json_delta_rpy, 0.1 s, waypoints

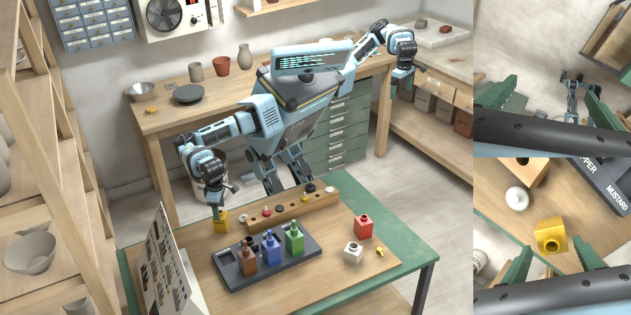R 254 -626 116, -1 0 -100, 64 -77 -1, 66. L 368 364 278, 0 0 -100, 0 -100 0, 110. Base. Camera 1330 -1248 1238, -67 46 -58, 62 78 -10

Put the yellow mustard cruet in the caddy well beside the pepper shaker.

{"right": {"position": {"x": -0.1, "y": 0.2, "z": -33.5}, "rotation": {"roll": -0.4, "pitch": 0.3, "yaw": 0.6}}, "base": {"forward": -0.2, "left": -0.2, "turn_left": 0.0}}
